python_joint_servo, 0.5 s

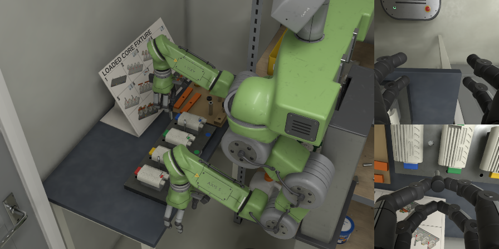R joints -5 -4 68 50 117 152 23, 524 -162 168, -2 0 -100, -14 99 0, 12, tips 18 -12 146, 18 16 146, -18 6 146, -18 -4 146. L joints -1 -62 64 105 52 -138 -37, 276 197 103, -1 0 -100, -1 100 0, 80, tips 19 48 146, 18 -48 146, -18 -48 146, -18 48 147. Torso joints 822. Base. Camera -150 957 1355, 33 -63 -70, -89 -45 -2
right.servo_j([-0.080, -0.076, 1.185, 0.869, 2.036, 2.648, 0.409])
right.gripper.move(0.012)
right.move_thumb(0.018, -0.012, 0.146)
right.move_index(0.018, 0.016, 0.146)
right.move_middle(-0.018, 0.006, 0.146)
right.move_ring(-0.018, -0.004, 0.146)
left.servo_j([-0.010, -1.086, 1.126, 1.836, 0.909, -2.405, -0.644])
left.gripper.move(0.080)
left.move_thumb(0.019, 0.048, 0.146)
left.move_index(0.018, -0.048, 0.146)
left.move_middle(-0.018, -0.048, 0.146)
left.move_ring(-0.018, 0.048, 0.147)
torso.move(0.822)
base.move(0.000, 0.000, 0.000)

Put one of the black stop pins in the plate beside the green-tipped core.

right.servo_j([-0.140, 0.100, 0.801, 0.945, 2.271, 2.349, 0.832])
right.gripper.move(0.000)
right.move_thumb(0.018, 0.003, 0.139)
right.move_index(0.018, -0.007, 0.136)
right.move_middle(-0.018, -0.015, 0.134)
right.move_ring(-0.018, 0.017, 0.133)
left.servo_j([-0.008, -1.089, 1.127, 1.839, 0.911, -2.406, -0.644])
left.move_index(0.018, -0.049, 0.146)
left.move_middle(-0.018, -0.049, 0.146)
